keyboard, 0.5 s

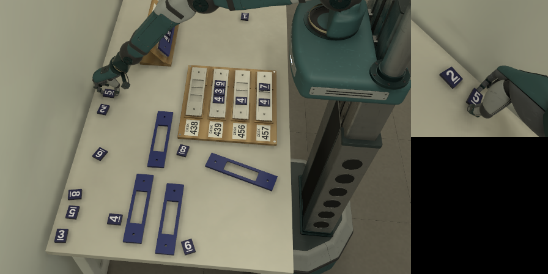R -344 1194 1047, 1 100 7, -99 0 15, 22, tips 15 19 124, 15 70 126, 7 44 64. Base. Camera 1989, 0 81 58, 100 0 0

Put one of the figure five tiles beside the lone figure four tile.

> d2 f2 s2 i29 q30 j5 x15
